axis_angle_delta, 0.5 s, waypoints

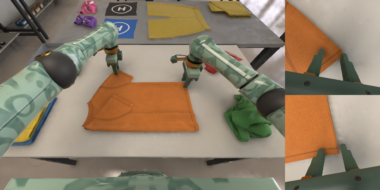R 566 -219 22, 0 0 -100, 100 0 0, 35. L 654 143 23, 0 -1 -100, 100 1 0, 36. Base. Head 0 56. Camera 157 0 513, 56 0 -83, 0 -100 0

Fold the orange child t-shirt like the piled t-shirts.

right position: 0.0 0.0 -0.5; rotation: -0.12 -0.98 -0.12 0.1; gripper: 3.4
left position: 0.1 -0.1 -0.5; rotation: 0.59 -0.79 0.16 0.1
base: 0.0 0.0 0.0
head: 0.0 0.1
